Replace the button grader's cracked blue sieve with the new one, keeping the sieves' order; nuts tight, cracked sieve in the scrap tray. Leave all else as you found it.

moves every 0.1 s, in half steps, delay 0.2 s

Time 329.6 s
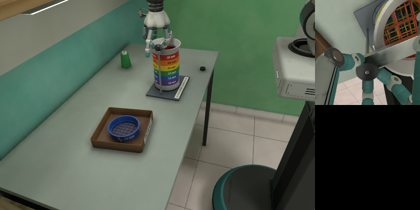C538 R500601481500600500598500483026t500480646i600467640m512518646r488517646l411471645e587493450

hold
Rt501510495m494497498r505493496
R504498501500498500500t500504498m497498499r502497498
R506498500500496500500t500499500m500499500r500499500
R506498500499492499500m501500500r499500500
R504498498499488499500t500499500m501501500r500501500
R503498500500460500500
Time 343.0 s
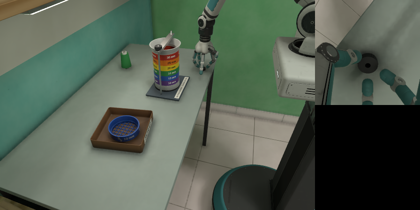C538 R562661542500600500416500555038t500473645i612464630m516522646r484522646l388464630e595515494

R501508499l498499498
hold
Rl496499496
hold
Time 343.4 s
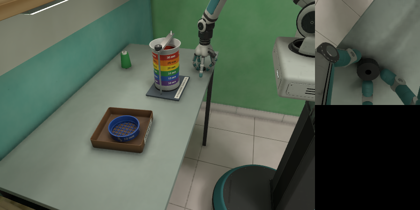C538 R562665542500600500416500555041t500471646i613464629m517523646r483523646l391464632e594518495

Rt500501500m499499500r501499500l496499497
Rt500504500m497496500r503496500
hold
Rt500504500m497496500r503496500
Rt500504500m497496500r503496500
Rt500504500r503496500
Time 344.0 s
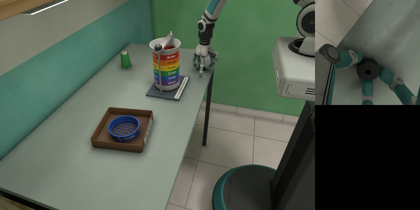C538 R562665542500600500416500555035t500475646i613464629m515520647r485521646l388464630e594518495

Rt500501499m499499499r501499499
Rt500505497i497501503m497496497r502496497l503501503
Rt500509495i494502505m495493496r504494496l506502505
Rt500510495i494502505m495493496r505493496l506502505
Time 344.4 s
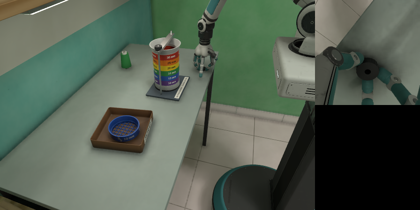C538 R562665542500600500416500555028t500477647i613464629m513518647r487518647l387463629e594518495

R501494499t500509496i494502505l506502505
R500482497500498500500i494502505l506502505
R496464496500496500500i494502505l506502505
R486442492500486500500i494502504l506502504
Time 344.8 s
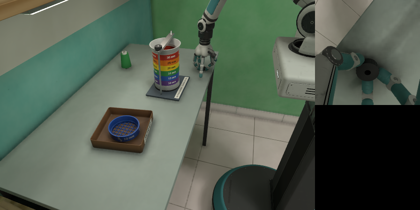C538 R562665542500600500416500555026t500479645i607466634m512517646r487517646l393465634e594517495

R475424488500476500500i493502504l506502504
R465414485500468500500i493502504l506502504
R461412483500464500500i493502504l506502503
R461412483500464500500i493502504
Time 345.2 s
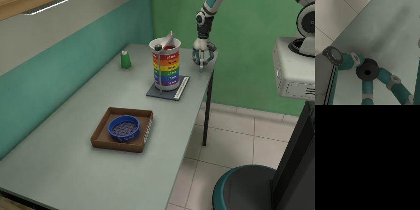C538 R559654541500600500411500546026t500479645i599468640m512517646r488517646l401468640e595510490

R461412483500464500500
R461412483500464500500i496501502l504501502
R461412483500464500500
R461412483500464500500
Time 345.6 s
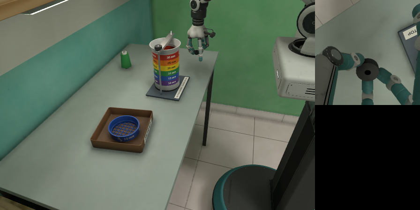C538 R550635538500600500402500520026t500479645i591470644m512517646r488517646l407470643e597501481

R460414482500464500500
R455416481500464500500
R451420479500464500500
R445426480500464500500
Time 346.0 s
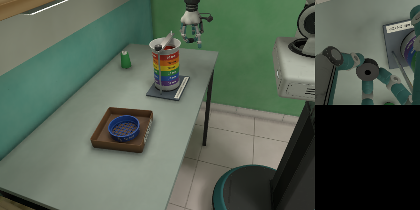C538 R541616534500600501400500492026t500479645i589471645m512517646r488517646l410471645e598495472

R442436477497466500500
R437452474497466500500
R435470473500468500500
R447486478500476500500
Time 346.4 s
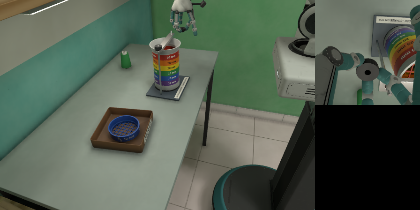C538 R527598529500600500407500463026t500479645i589471645m512517646r488517646l410471645e596494467

R464494486500478500500
R484498494499454501500
R499500499500424503500
R504498501500412503500
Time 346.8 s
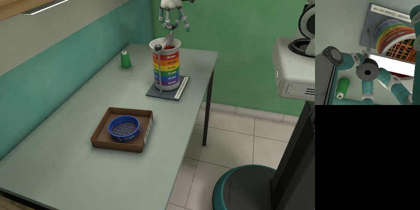C538 R517596525501600500415501447026t500479645i589471645m512517646r488517646l410471645e592496467

R503498500500410500500
R501498499500408500500
R501498499500408500500
R503498500501408501500
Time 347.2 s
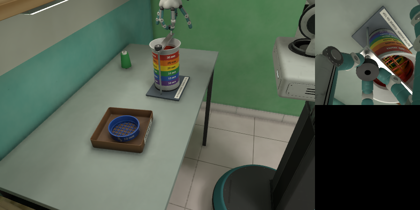C538 R516596525500600500470500405026t500479645i589471645m512517646r488517646l410471645e591496467

R503498500501408501500
R503498500500408500500
R503498500500414500500
R503498500500448500500
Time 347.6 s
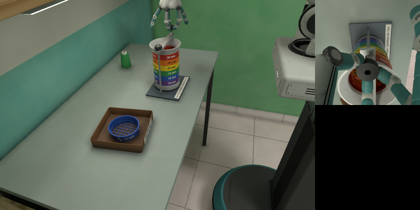C538 R516596525500600500538500408026t500479645i589471645m512517646r488517646l410471645e591496467

R503498500500482500500
hold
hold
hold
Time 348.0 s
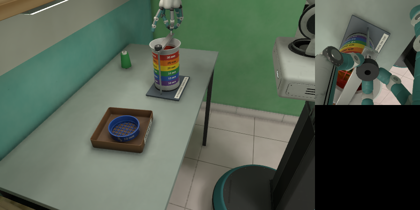C538 R516596525500600500566500425026t500479645i589471645m512517646r488517646l410471645e591496467

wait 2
R506498500m494494496r505494496
hold
R503498500
hold
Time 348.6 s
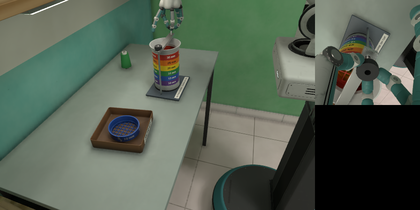C538 R516596525500600500566500425026t500479645i589471645m512517646r488517646l410471645e591496467

hold
R501504499
R501508499
R503508500
R503508500
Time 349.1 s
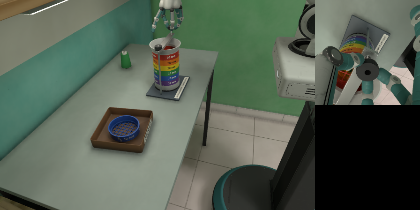C538 R516597525500600500566500425026t500479645i589471645m512517646r488517645l410471645e591496467

hold
hold
hold
hold
